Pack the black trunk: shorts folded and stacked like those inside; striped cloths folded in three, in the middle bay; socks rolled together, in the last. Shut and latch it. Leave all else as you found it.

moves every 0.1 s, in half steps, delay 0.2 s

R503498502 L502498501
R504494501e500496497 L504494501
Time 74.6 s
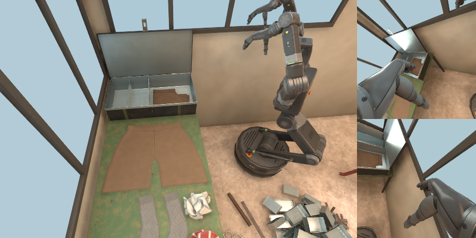C550 R629646575500600500420500560096t515488623i521606624m504606625r487607622l472604602e699656575 L610649504500600500580500439096t515512623i521394624m504394625r487393622l472396602e646659440

R507484498e502486494 L506482499e505486497
R508470496502500501500e506472489 L510468497e511472493
R508456496e505462484 L510458497500500503500e512458492
R507446498e499458466 L507448498e513448493
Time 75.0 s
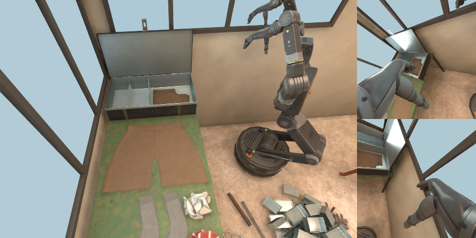C550 R629644575500600500420500560096t515488623i521606624m504606625r487607622l472604602e699655575 L610647503500600500580500439096t515512623i521394624m504394625r487393622l472396602e647657440

R504498501e509488520 L504498501500500500500e500494490
Re500518513 Le493524502
L496520505
hold
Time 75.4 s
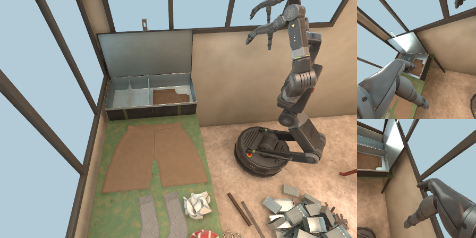C550 R631640573500600501420499560096t515488623i521606624m504606625r487607622l472604602e700648573 L612643502499600500580501439096t515512623i521394624m504394625r487393622l472396602e649650438

hold
hold
B500500503
B500500512
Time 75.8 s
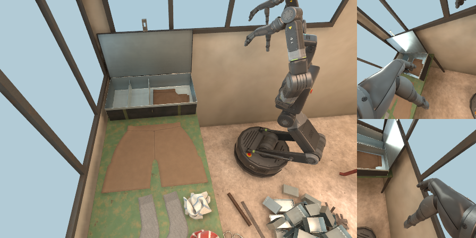C550 R630641574500600500420500560096t515488623i521606624m504606625r487607622l472604602e699652573 L611643503499600500580501439096t515512623i521394624m504394625r487393622l472396602e648653440

B500500524
B500500537
B500500548
B500500558
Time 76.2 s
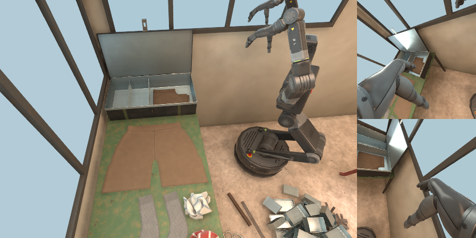C550 R627641570500600500417500556096t515488623i521606624m504606625r487607622l472604602e697652572 L611644498499600500582501443096t515512623i521394624m504394625r487393622l472396602e651653437

B500500567
B500500574
B500500579
B500500580
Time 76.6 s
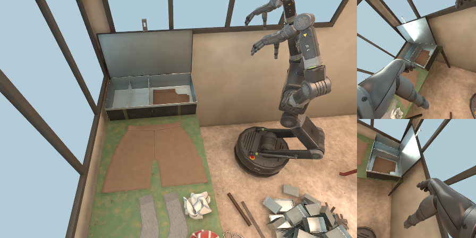C550 R619641554500600500409500541096t515488623i521606624m504606625r487607622l472604602e688652568 L616643480499600500591501458096t515512623i521394624m504394625r487393622l472396602e663653428

B500500583
B500500580
B500500578
B500500572
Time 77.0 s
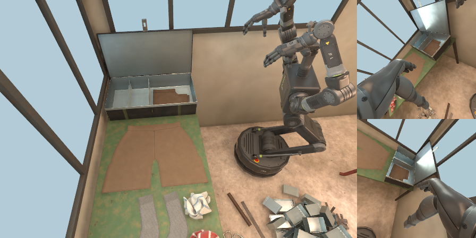C550 R612641529500600500402500519096t515488623i521606624m504606625r487607622l472604602e676652560 L626643457499600500598501480096t515512623i521394624m504394625r487393622l472396602e684653417

B500500565
B500500557
B500500547
B500500537
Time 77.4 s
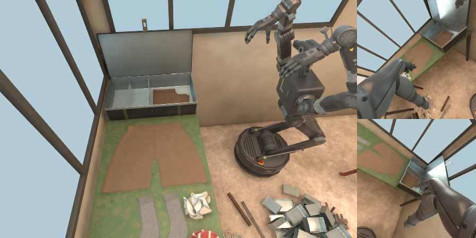C550 R611641508500600500400500499096t515488623i521606624m504606625r487607622l472604602e667652550 L639643439499600500600501500096t515512623i521394624m504394625r487393622l472396602e705653412

B500500524
B500500512
B503500503
B509501499
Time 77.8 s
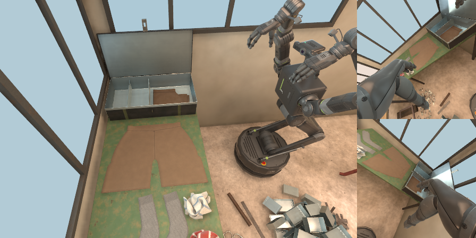C550 R612641497499600500401500489096t515488623i521606624m504606625r487607622l472604602e664652544 L647643432499600500600501510096t515512623i521394624m504394625r487393622l472396602e716653411

B517502499
B525503499
B533504500
B540504499
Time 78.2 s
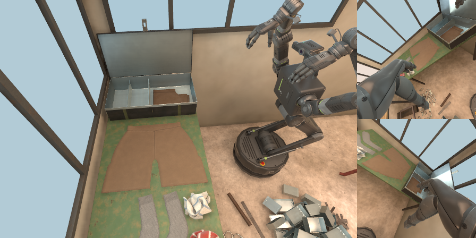C550 R609640497499600500401499489096t515488623i521606624m504606625r487607622l472604602e660652543 L643643432499600499600501510096t515512623i521394624m504394625r487393622l472396602e714653410

B548505499
B553506499
B558507500
B562507499
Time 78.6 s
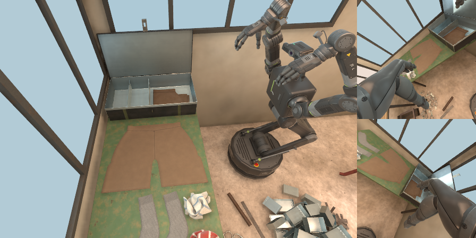C550 R591640493499600500401499490096t515488623i521606624m504606625r487607622l472604602e645652539 L625643428499600500600501510096t515512623i521394624m504394625r487393622l472396602e698653407

B566507499
B569507499
B570507499
B572508499
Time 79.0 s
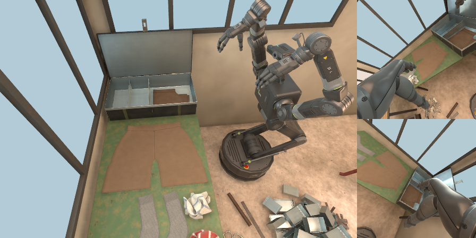C550 R565641488499600500401499490096t515488623i521606624m504606625r487607622l472604602e620652534 L599643422499600500600501509096t515512623i521394624m504394625r487393622l472396602e673653402

B571508499
B571508499
B568507499
B565507499
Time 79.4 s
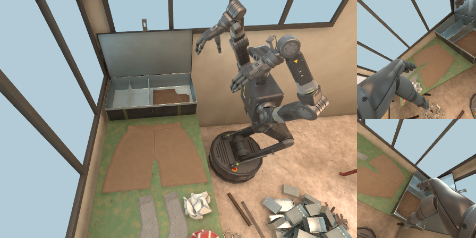C550 R535641482500600500400500490096t515488623i521606624m504606625r487607622l472604602e591652528 L570643416499600500600501509096t515512623i521394624m504394625r487393622l472396602e643653396

B561506499
B557506499
B552506499
B546505499
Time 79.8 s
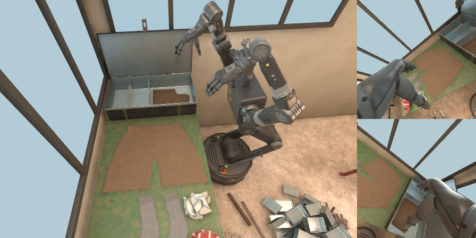C550 R509641477500600500400500490096t515488623i521606624m504606625r487607622l472604602e565652523 L543644411499600500600501509096t515512623i521394624m504394625r487393622l472396602e617653390

B539504499
B531503500
B524503500
B516502500
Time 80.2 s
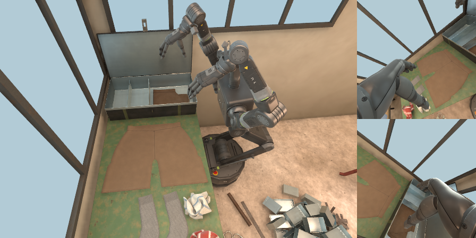C550 R491641473500600500400500491096t515488623i521606624m504606625r487607622l472604602e545652519 L524644408500600500600500509096t515512623i521394624m504394625r487393622l472396602e597653386

B508501499
hold
hold
hold
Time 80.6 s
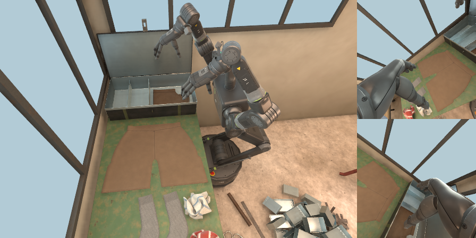C550 R485641472500600500400500491096t515488623i521606624m504606625r487607622l472604602e538651518 L519644407499600500600501508096t515512623i521394624m504394625r487393622l472396602e590653385

hold
hold
R499500502
hold
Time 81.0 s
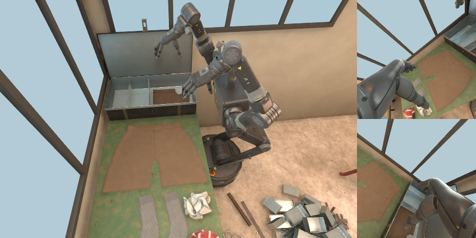C550 R486641473499600500400499491096t515488623i521606624m504606625r487607622l472604602e538652518 L520643407499600499600501508096t515512623i521394624m504394625r487393622l472396602e590653385

hold
hold
hold
R500500503
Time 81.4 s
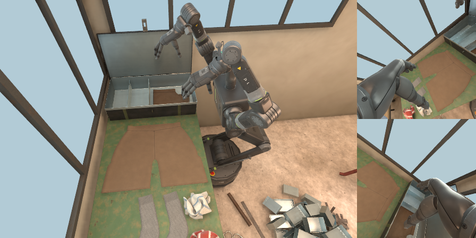C550 R486641472500600500400500491096t515488623i521606624m504606625r487607622l472604602e538652518 L519643407499600500600501508096t515512623i521394624m504394625r487393622l472396602e590653385

Re495496509 L499500502
R498500503e491490521
R498500503e489482530 Le509490489
Re487478536 L499500504e511486486
Re484476539 Le514482483
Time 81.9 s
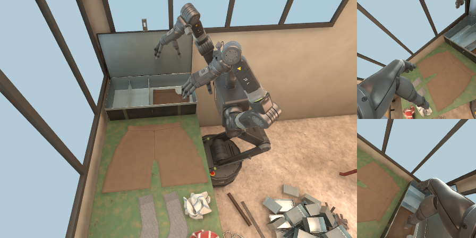C550 R486641472499600500400500491096t515488623i521606624m504606625r487607622l472604602e537651520 L519644407499600500600501508096t515512623i521394624m504394625r487393622l472396602e590653384

R500500503e484472539 L500500503e518480481
Re486470540 Le519476479
Re489468537 Le519474479
Re488468534 Le517474478
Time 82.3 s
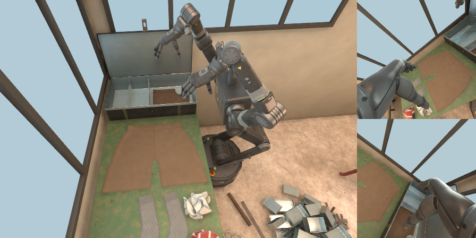C550 R486641472499600500400499491096t515488623i521606624m504606625r487607622l472604602e534646528 L519644407499600499600501509096t515512623i521394624m504394625r487393622l472396602e593649381

Re488468531 Le517474478
Re489468530 Le516472480
Re492468527 Le516472480
Re493468525 Le515472481
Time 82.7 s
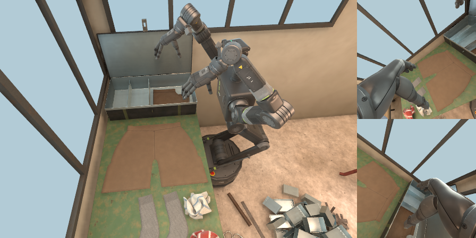C550 R486641472499600500400499491096t515488623i521606624m504606625r487607622l472604602e532639535 L519644407499600499600501509096t515512623i521394624m504394625r487393622l472396602e597644377

R500498503e493468522 L500498503e514474483
Re491468521 Le512474482
Re492470519 Le511474483
Re495472516 Le510476485
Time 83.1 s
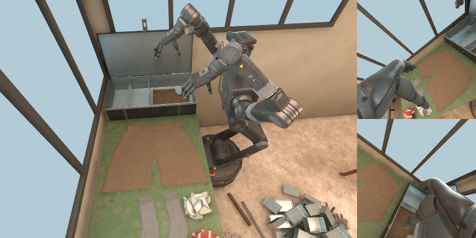C550 R486641472499600500400499491096t515488623i521606624m504606625r487607622l472604602e531632541 L519644407499600499600501509096t515512623i521394624m504394625r487393622l472396602e600638374

R499498504e496480512 Le507482488
R499496504e497484508 L500496503e505486491
Re496488505 Le505490494
hold
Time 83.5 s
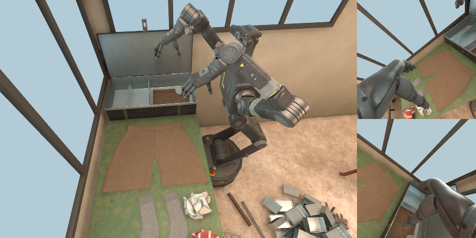C550 R486641473500600500400500491096t515488623i521606624m504606625r487607622l472604602e529627544 L519644407499600500600501509096t515512623i521394624m504394625r487393622l472396602e601633371

hold
hold
hold
hold
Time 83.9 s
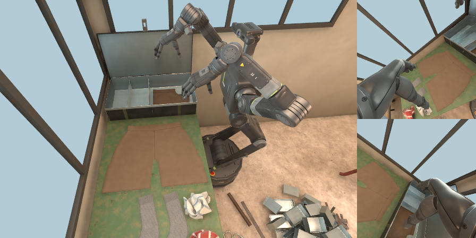C550 R486641473500600500400500491096t515488623i521606624m504606625r487607622l472604602e529625545 L519644407499600500600501509096t515512623i521394624m504394625r487393622l472396602e602631370

L498498499
L497498488500498503500
L494500469503494505500
L491502450505490507500
L488506429505486509500
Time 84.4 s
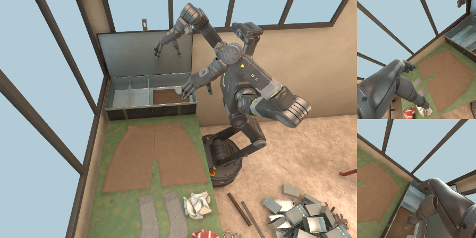C550 R486641473500600500400500491096t515488623i521606624m504606625r487607622l472604602e529625545 L519644405498600500600502509096t515512623i521394624m504394625r487393622l472396602e602632369

L486512412507482511500
L486520399508480512500
L483532389508478512500
L479546381507476511500
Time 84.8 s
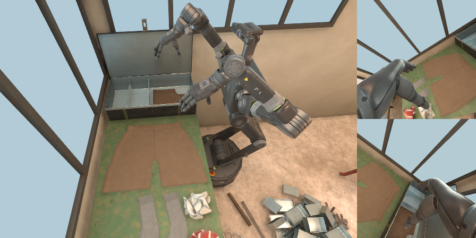C550 R486641472500600500400500491096t515488623i521606624m504606625r487607622l472604602e529625545 L516646389491599505598508520096t515512623i521394624m504394625r487393622l472396602e604640363

L476564379508476509500
L471582380508476509500
L465598390508478506500e483606466
L456612404506480502500
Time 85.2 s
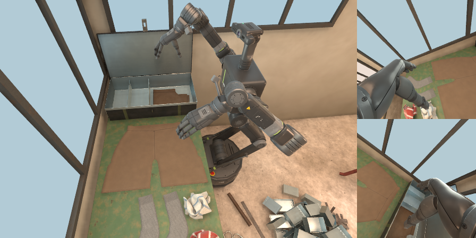C550 R486641473500600500400500491096t515488623i521606624m504606625r487607622l472604602e529625545 L512657364482598509592513537096t515512623i521394624m504394625r487393622l472396602e604657355

L447622422506484499500
L438632443502486497500e446616488
L429636467501490496500e434614499
L418630494498494496500e426612510
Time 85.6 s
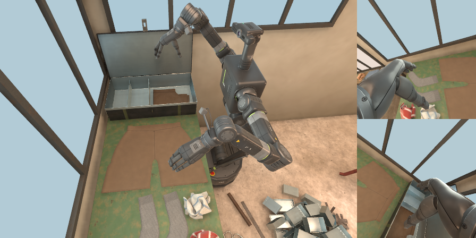C550 R486641472500600500400500491096t515488623i521606624m504606625r487607622l472604602e529625546 L503680345480597513586512549096t515512623i521394624m504394625r487393622l472396602e599679349

L412624517497498495500e421600519
L409612537492502494500e416588528
L411598554489504494500e419578535
L412580568487508497500e418568542
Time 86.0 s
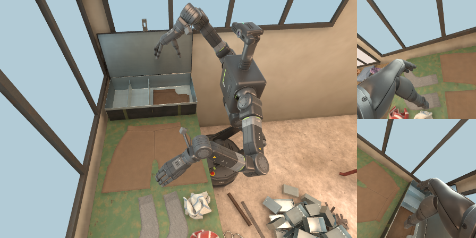C550 R486641472500600500400500491096t515488623i521606624m504606625r487607622l472604602e529625546 L486707344483598511585509552096t515512623i521394624m504394625r487393622l472396602e584701350

L416564579487510500500e421556545
L422548581487510500500e425544545
L431536583486510502500e434534545
L441522578486510502500e441526542
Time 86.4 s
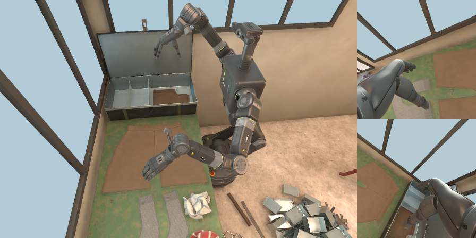C550 R486641473500600500400500491096t515488623i521606624m504606625r487607622l472604602e529625546 L469723358486599504588510546096t515512623i521394624m504394625r487393622l472396602e567715358

L451512571488508503500
L461506559490506503500
L473502547492506504500
L484500530495504503500
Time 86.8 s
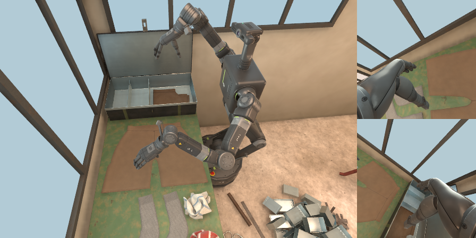C550 R486641473500600500400500491096t515488623i521606624m504606625r487607622l472604602e529625545 L457728372485599496591515540096t515512623i521394624m504394625r487393622l472396602e555721367

L492496517
L499496507
hold
hold
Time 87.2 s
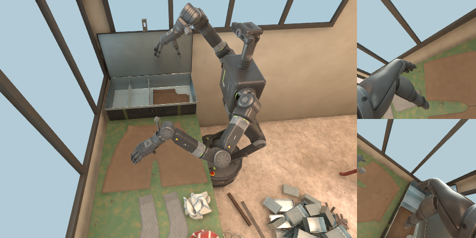C550 R486641473500600500400500491096t515488623i521606624m504606625r487607622l472604602e529625545 L453729377484598494591517537096t515512623i521394624m504394625r487393622l472396602e550722371

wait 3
L503494502
hold
hold
L502496504
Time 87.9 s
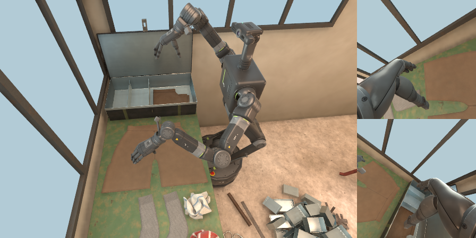C550 R486641473500600500400500491096t515488623i521606624m504606625r487607622l472604602e529625545 L453728377484598494591517537096t515512623i521394624m504394625r487393622l472396602e551722371

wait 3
R503498500
R504502495496498499500
R504506485489496494500
R506512477483494492500e490508503
R507514465477492490500e489510504
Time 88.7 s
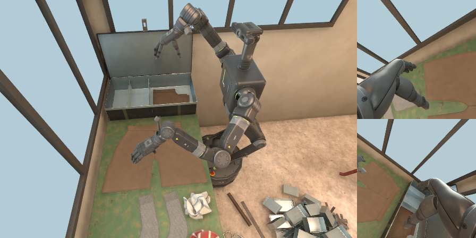C550 R486641472500600499400500490096t515488623i521606624m504606625r487607622l472604602e528625545 L453728377484598494591517537096t515512623i521394624m504394625r487393622l472396602e550722371

R512516459473492486500e485514506
R517518450465490480500e479522504
R520516442459490475500e477526507
R525510436454492471500e474530507
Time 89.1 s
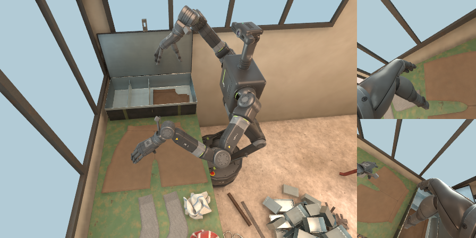C550 R487644464508599485401506485096t515488623i521606624m504606625r487607622l472604602e526627546 L453728378484598494591517537096t515512623i521394624m504394625r487393622l472396602e550722371

R531502432448492466500e473532509
R536494432443494460500e470538512
R537482435439496451500e468542511
R537466440435498443500e467546512
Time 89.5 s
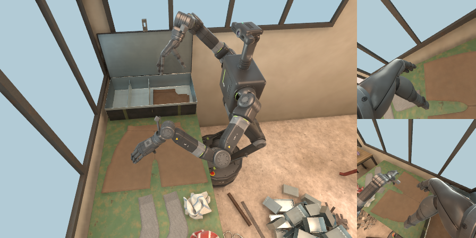C550 R493646450528586457405519475096t515488623i521606624m504606625r487607622l472604602e521633547 L453728377484598494591517537096t515512623i521394624m504394625r487393622l472396602e550722371

R531454448433502436500e468552515
R520440462432504431500e469554516
R507428475430506424500e469558516
R489418491429510416500e471562518
